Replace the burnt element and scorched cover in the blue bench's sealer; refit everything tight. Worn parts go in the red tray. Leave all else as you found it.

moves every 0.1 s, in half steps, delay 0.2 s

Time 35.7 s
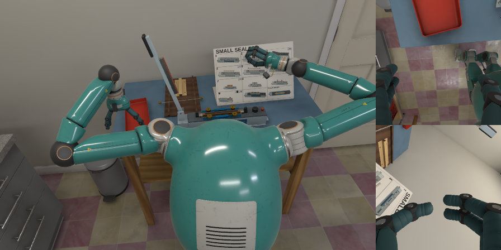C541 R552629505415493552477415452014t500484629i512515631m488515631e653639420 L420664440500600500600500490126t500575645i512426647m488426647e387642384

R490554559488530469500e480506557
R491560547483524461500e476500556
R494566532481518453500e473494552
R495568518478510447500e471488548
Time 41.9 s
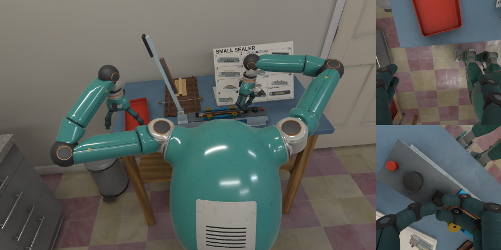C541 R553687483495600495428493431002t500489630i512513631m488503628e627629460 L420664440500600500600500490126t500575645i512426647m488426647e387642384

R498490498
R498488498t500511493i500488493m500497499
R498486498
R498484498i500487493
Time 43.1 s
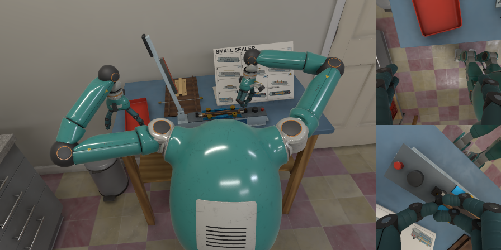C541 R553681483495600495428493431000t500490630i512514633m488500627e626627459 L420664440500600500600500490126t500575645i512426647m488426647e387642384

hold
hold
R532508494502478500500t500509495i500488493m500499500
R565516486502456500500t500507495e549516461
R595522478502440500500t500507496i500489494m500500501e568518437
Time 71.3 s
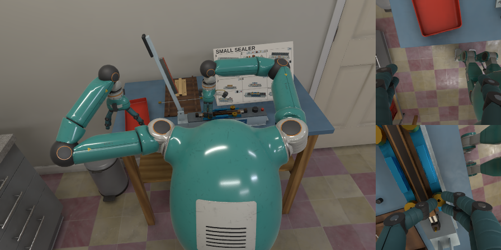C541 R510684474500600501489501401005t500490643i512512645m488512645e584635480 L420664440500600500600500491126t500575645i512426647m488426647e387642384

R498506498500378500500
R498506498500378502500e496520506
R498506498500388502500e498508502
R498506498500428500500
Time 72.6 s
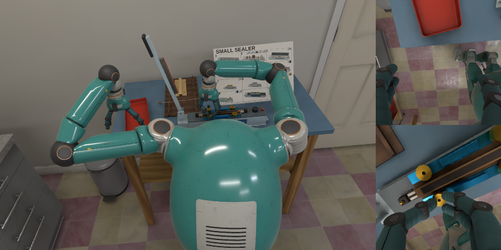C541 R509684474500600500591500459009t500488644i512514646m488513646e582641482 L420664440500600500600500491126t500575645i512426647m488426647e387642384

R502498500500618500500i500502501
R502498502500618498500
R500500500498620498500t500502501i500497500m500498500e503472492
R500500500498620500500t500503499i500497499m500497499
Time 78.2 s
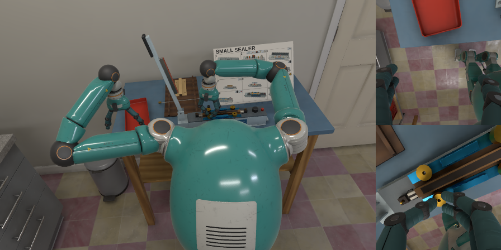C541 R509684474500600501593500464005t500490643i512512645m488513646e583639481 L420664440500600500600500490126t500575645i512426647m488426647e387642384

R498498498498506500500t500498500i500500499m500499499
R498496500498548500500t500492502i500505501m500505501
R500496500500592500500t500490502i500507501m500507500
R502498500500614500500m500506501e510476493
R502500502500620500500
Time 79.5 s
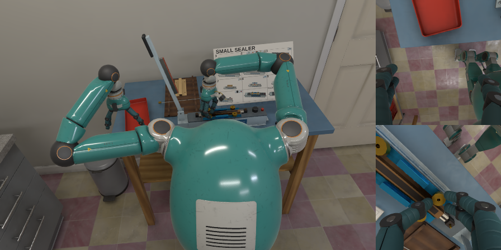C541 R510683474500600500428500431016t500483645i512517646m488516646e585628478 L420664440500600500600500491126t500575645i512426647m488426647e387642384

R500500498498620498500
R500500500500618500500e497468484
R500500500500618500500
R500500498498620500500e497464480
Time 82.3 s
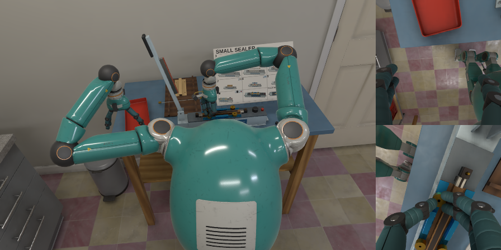C541 R510684473500600500447500585005t500490643i512512646m488512646e585618473 L420664440500600500600500490126t500575645i512426647m488426647e387642384

R500506500502378500500
R500506500500378500500e499532514
R500506502500378500500
R500506502500378502500e499522508
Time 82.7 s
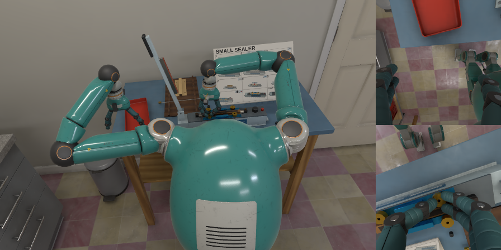C541 R510684474500600501401500512005t500490643i512512646m488512646e585625477 L420664440500600500600500490126t500575645i512426647m488426647e387642384

R498506500500378502500e496518506
R498506500500376502500
R498506500502376502500e499530510
R498506500502378502500
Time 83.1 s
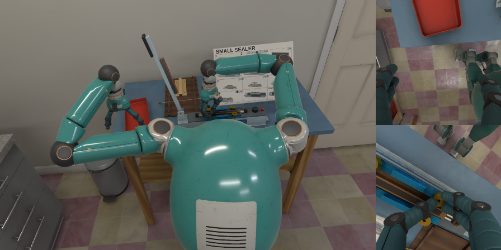C541 R510684474500600500428500431005t500490643i512512646m488512646e585629478 L420664440500600500600500491126t500575645i512426647m488426647e387642384

R498508500500378500500e491528509
R498508500500378500500e495528508
R498508500500378500500e492524507
R498508498500378502500e490526507
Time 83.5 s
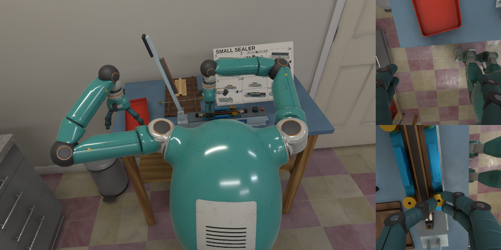C541 R510684474500600500509500400005t500490643i512512646m488512646e584635480 L420664440500600500600500491126t500575645i512426647m488426647e387642384

R498508498500378502500e493530509
R498508498500382502500e492530507
R498508498500422500500e494520504
hold
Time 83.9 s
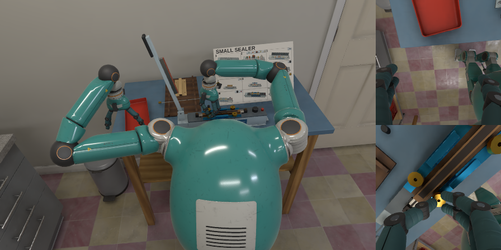C541 R509684474500600500583500444005t500490643i512512646m488512646e583640482 L420664440500600500600500490126t500575645i512426647m488426647e387642384

hold
hold
R498502498i500495498
R498498498498506500500t500499500i500500499m500500499
R498498498498546500500t500492501i500505500m500505500
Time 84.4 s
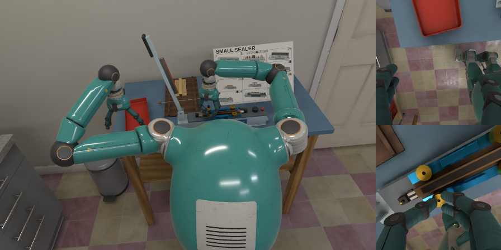C541 R509684474500600501593500464005t500490643i512512646m488512646e582642482 L420664440500600500600500491126t500575645i512426647m488426647e387642384

R498498500500592500500t500489502i500508501m500508501
R500498500500614500500i500507501e508474493
R502498500500618498500m500504501
R502498500498620498500
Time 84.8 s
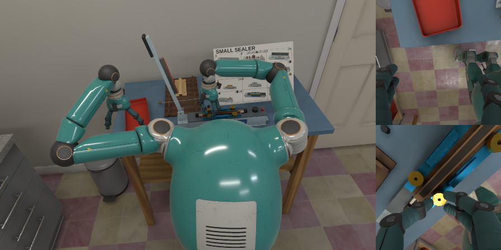C541 R509683474500600500568500427018t500482645i512517646m488517646e582640482 L420664440500600500600500491126t500575645i512426647m488426647e387642384

R502500502498620500500t500502500i500498500m500498500e507472491
R502500502500618500500i500497499m500497499
R502500500500620498500i500498500m500498500
R500500498498620498500t500503499i500497499m500497499
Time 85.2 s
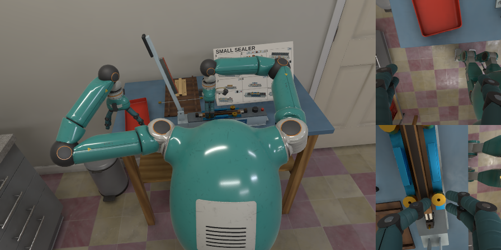C541 R510683474500600500486500401021t500480645i512519647m488519647e584634480 L420664440500600500600500490126t500575645i512426647m488426647e387642384

R500500500498620500500t500499500i500501500m500501500e505472490
R500498500500620500500t500503499i500498499m500497499
R502500498500618498500t500499501i500500501m500501501e505464486
R500500498498620498500
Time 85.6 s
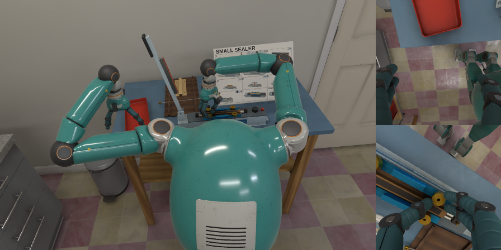C541 R510683474500600500414500449018t500482645i512517646m488517646e585629478 L420664440500600500600500490126t500575645i512426647m488426647e387642384

R500500500498620500500
R500500500500620500500e501470486
R500500498500618500500
R498498498498620500500e497466482
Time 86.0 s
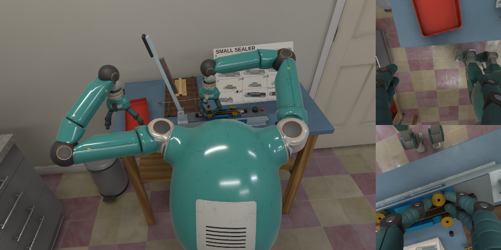C541 R510683474500600500406500535019t500481646i512517647m488517647e585622475 L420664440500600500600500490126t500575645i512426647m488426647e387642384

R498500500498620500500
R498500500498618500500e495464478
R500500500498618500500
R500498500498618498500
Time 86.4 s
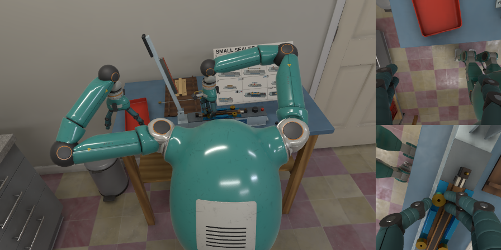C541 R510683473500600500468500595019t500481646i512517647m488517647e585615472 L420664440500600500600500491126t500575645i512426647m488426647e387642384

R498498500498618498500e488462475
R498500500500620500500
R498500500500612500500t500501500i500499500m500499500
R500504500498570500500t500504499i500496499m500496499
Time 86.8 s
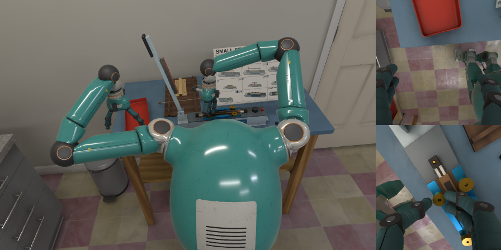C541 R510683474500600500553500585019t500481646i512517647m488517647e583607467 L420664440500600500600500491126t500575645i512426647m488426647e387642384

R500508502t500503500i500496500m500496500e498504504
R500508500500504500500t500502499i500498499m500498499e503514512
R500504500t500505498i500496498m500496498e503514510
Ri500496499m500496499e500508506
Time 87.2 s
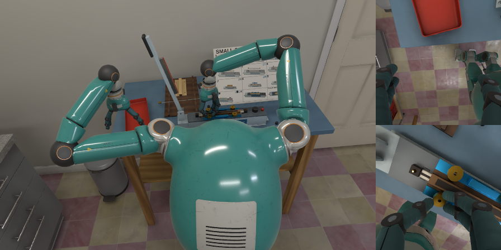C541 R510684474500600500583500555013t500484645i512514647m488515647e581604464 L420664440500600500600500490126t500575645i512426647m488426647e387642384

R500502500500490500500
R500502498500450500500e507528520
R500502498500406500500
R500504500502384500500t500501500
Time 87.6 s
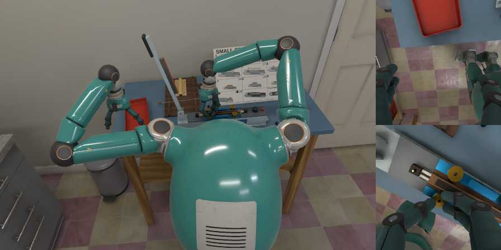C541 R510684474500600500580500561008t500488644i512512646m488513646e582605465 L420664440500600500600500490126t500575645i512426647m488426647e387642384

R500504500502378500500i500497499m500497499e508536524
R500504500502376500500
R500504500500378500500e505534520
R502506500500378502500t500502500i500497499m500497499
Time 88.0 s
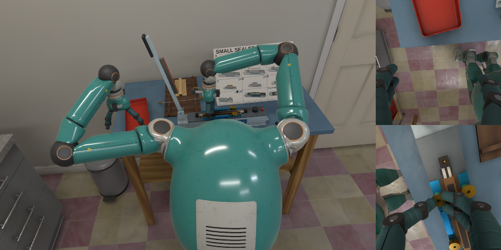C541 R510684473500600501508499600007t500488643i512512646m488513646e584614471 L420664440500600500600500490126t500575645i512426647m488426647e387642384

R502506500500378502500t500503500m500496499e503534516
R500506500500378500500
R500506500502378500500t500504499i500495498m500495498
R500506500502378500500t500505498m500494498e499532514
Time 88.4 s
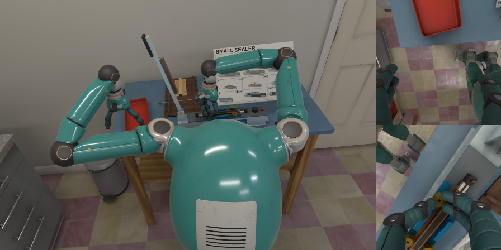C541 R510684473500600500428500569007t500488644i512512646m488513646e585621475 L420664440500600500600500491126t500575645i512426647m488426647e387642384

R500506500500378500500
R500506502500378500500t500505498i500494498m500493498e499520508
R500506502500378502500
R500508500500378502500e501522508
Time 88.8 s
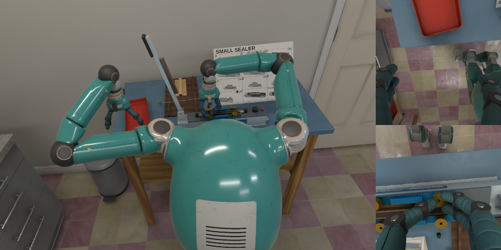C541 R510684474500600500400500499005t500489643i512512646m488512646e585627478 L420664440500600500600500491126t500575645i512426647m488426647e387642384

R500508502500378500500
R498508500502378500500
R498508500502378502500e495534510
R498508500500378502500e497528508
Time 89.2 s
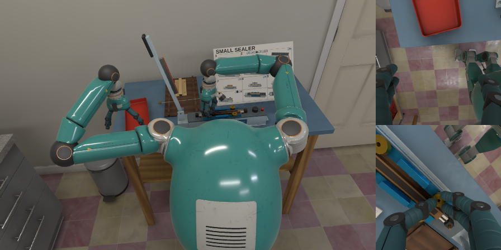C541 R510684474500600500447500415005t500489643i512511646m488512646e585631479 L420664440500600500600500490126t500575645i512426647m488426647e387642384

R498508500500378500500e493530509
R498508500500376500500e495530508
R496508500500378500500e490526507
R496508500500378502500e498516504
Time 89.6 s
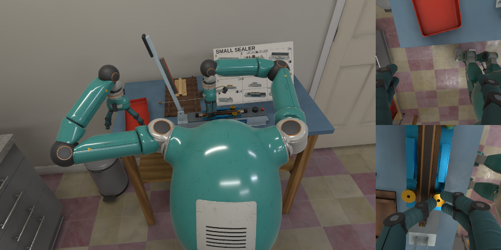C541 R510684474500600500533500406005t500489643i512511646m488512646e583637481 L420664440500600500600500490126t500575645i512426647m488426647e387642384

R496508498500386502500e498512502
R498508498500428500500
R498508498500472500500
hold
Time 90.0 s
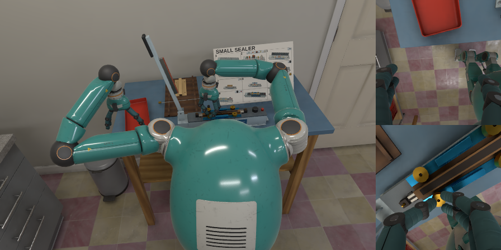C541 R509684474500600500592500460005t500489643i512511646m488512646e583640482 L420664440500600500600500490126t500575645i512426647m488426647e387642384

hold
R498504500
R498498500500506500500t500503499i500497498m500497498
R498498500500544500500t500495501i500505500m500504500
R498498500500584500500t500490502i500509501m500508501
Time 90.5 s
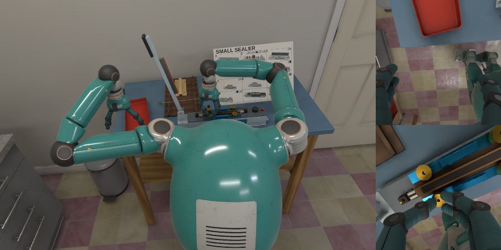C541 R509684474500600500593500464005t500489644i512511646m488512646e582641482 L420664440500600500600500491126t500575645i512426647m488426647e387642384

R500498500498604500500t500489502i500510501m500509501e506476494
R502500500498608500500i500506500
R502500502500608498500i500503500m500503500
R502500502500610498500
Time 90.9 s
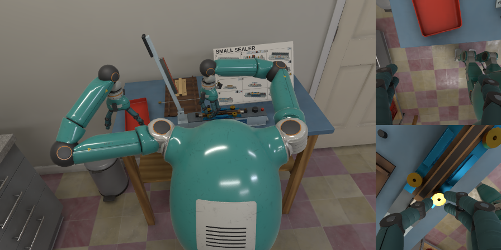C541 R509683474500600500563500422020t500481645i512518646m488518647e583638481 L420664440500600500600500491126t500575645i512426647m488426647e387642384

R500498500500610500500e503474492
R500500500498608500500
R502500500498610500500e505470490
R502500500498610498500
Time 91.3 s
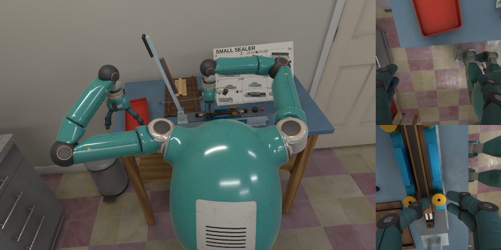C541 R509683474500600501487501401026t500478646i512521646m488521647e584633480 L420664440500600500600500490126t500575645i512426647m488426647e387642384

R500498498500608498500
R500502498500602500500e503476490
R500508500500564500500
R502514500
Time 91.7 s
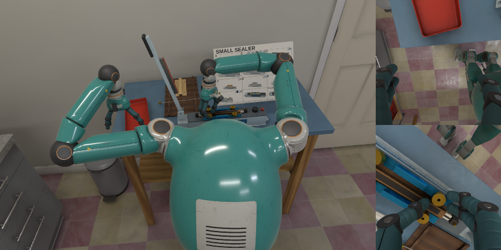C541 R510683474501600500419500441026t500478646i512521646m488521647e585627477 L420664440500600500600500490126t500575645i512426647m488426647e387641384

R500514500500504500500
R500510502t500504500i500497500m500495500
Rt500505500i500496500
Rt500505500i500496500m500495500
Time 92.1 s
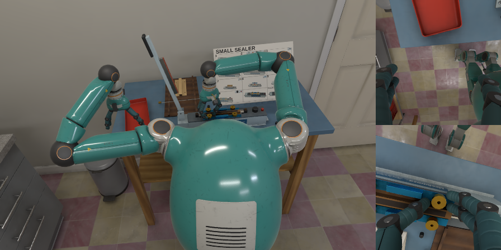C541 R510685474500600500406500467026t500478646i512521646m488521647e585626477 L420664440500600500600500491126t500575645i512426647m488426647e387642384

Rt500501500i500496500m500494500
Ri500496501m500498500
Ri500499500m500500499
Rt500507498i500498499m500496498
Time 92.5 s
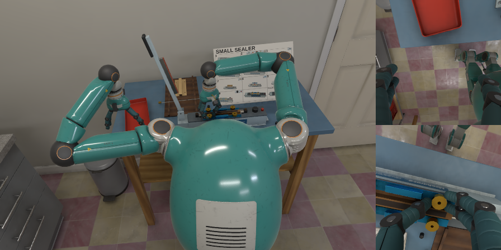C541 R510686474500600501406500467018t500481646i512517646m488516647e585626477 L420664440500600500600500490126t500575645i512426647m488426647e387642384

Rt500512496i500495497m500492497
hold
Ri500494498
hold
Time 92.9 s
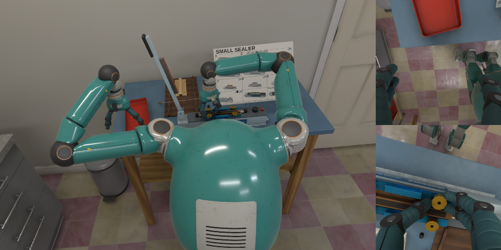C541 R510686474500600501406500466016t500482646i512516646m488516647e585626477 L420664440500600500600500490126t500575645i512426647m488426647e387642384

Ri500493498
Rt500510496m500492498
R500500500500496500500t500511496
R500498498500472500500m500492497
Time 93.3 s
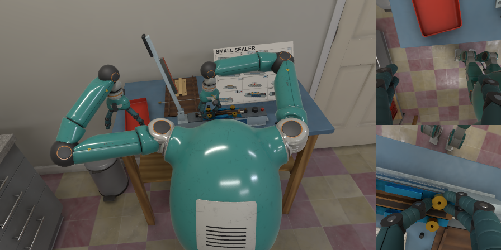C541 R510686474500600501406500466016t500482646i512516646m488515646e585626477 L420664440500600500600500490126t500575645i512426647m488426647e387642384

R500498498500450500500i500492497m500491497
R498496500500452500500e498510504
R498494500498466500500t500513495i500491497m500490496
R500490498500482500500
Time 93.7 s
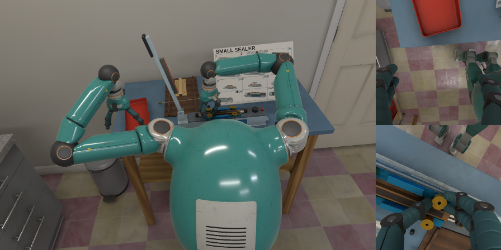C541 R510686474500600500416500445016t500483645i512516646m488515647e585628478 L420664440500600500600500490126t500575645i512426647m488426647e387642384

R500490498
R500492500
hold
hold
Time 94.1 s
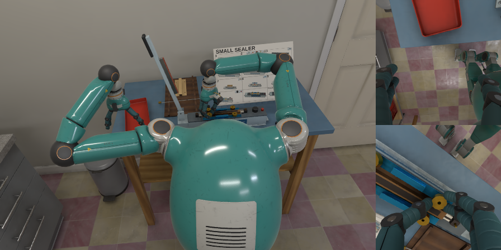C541 R510684474500600500423500436015t500483645i512516646m488514646e585628478 L420664440500600500600500491126t500575645i512426647m488426647e387642384

hold
R507486508500506500500
R517472519500514500500
R539480543500530500500e539488489
R559496568500546500500e555500490
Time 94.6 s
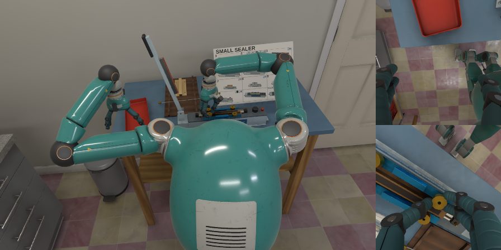C541 R510683474500600500422500437015t500483645i512516646m488514646e585627478 L420664440500600500600500490126t500575645i512426647m488426647e387642384

R570510582500556500500e557506490
R570520583500558500500
R561538572500550500500
R550556559500540500500
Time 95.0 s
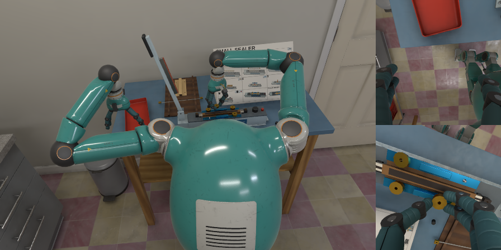C541 R519680485500600500409500459015t500483645i512516646m488514646e596627475 L420664440500600500600500490126t500575645i512426647m488426647e387642384

R530574536502526498500
R515580517502512498500
R504564506500504500500e506526506
R500540502
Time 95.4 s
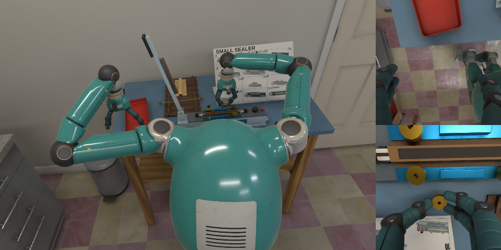C541 R532692500500600500400500494015t500483645i512516646m488514646e603634475 L420664440500600500600500490126t500575645i512426647m488426647e387642384

R500524498
R500518498
R500510500
hold
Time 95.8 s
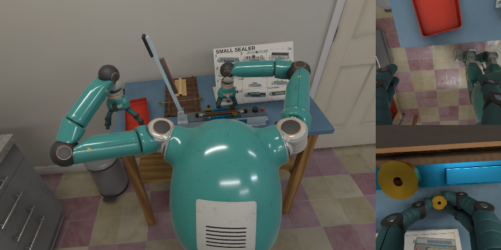C541 R533703500500600500400500496015t500483645i512516646m488514646e604638476 L420664440500600500600500490126t500575645i512426647m488426647e387642384

hold
R500500500
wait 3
Rt500511496m500493498
Rt500505498i500496499m500497499
Rt500499500i500501500m500501500
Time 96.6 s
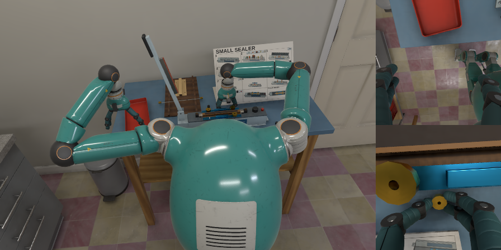C541 R533703500500600500400500495015t500483645i512516646m488514646e604639476 L420664440500600500600500491126t500575645i512426647m488426647e387642384

Rt500498500i500502500m500502500
Rt500497500i500503500m500503500
Rt500497500i500503500m500503500
hold
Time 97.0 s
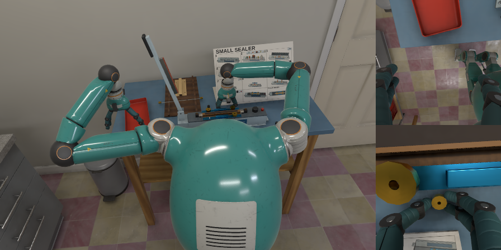C541 R533703500500600500400500495019t500481646i512518646m488516647e604639476 L420664440500600500600500491126t500575645i512426647m488426647e387642384

Rt500498500i500501500
hold
R500482500
R500460500t500499500
R494438498500514500500m500502500
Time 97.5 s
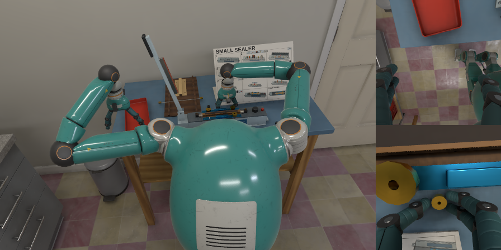C541 R533703500500600500400500495024t500478645i512520646m488519647e604639476 L420664440500600500600500490126t500575645i512426647m488426647e387642384

R489428493500532500500t500502500i500498500m500497500
R481434489500560500500i500499500m500498500e483456491
R473450486498586500500t500506498i500496499m500495498e475454492
R469468482498600500500t500501500i500500501m500499500e472460494
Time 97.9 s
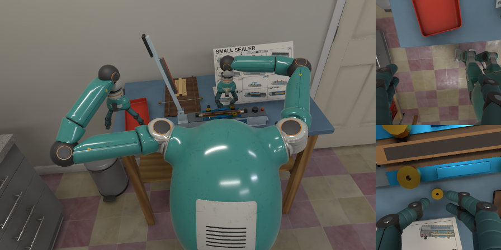C541 R532692500500600500400500507024t500478645i512520646m488519647e603633475 L420664440500600500600500490126t500575645i512426647m488426647e387642384

R469482482498606500500t500504499i500497499m500496499e474466494
R467488480498610500500t500499501i500499500m500500501
R467492480498610500500t500502500i500497500m500499500
R467494482498610500500t500500501i500500501m500502501
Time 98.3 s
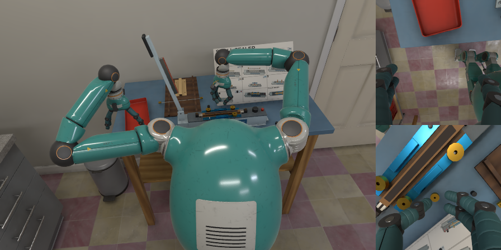C541 R526684496500600500429500570018t500481645i512518647m488516646e598624474 L420664440500600500600500490126t500575645i512426647m488426647e387641384

R469496482498608500500t500503499i500498499m500498499e469468490
R467494480498610500500t500500501i500501500m500501500e467462486
R467494480498610500500e465464486
R469494482498606500500i500501501e467466484
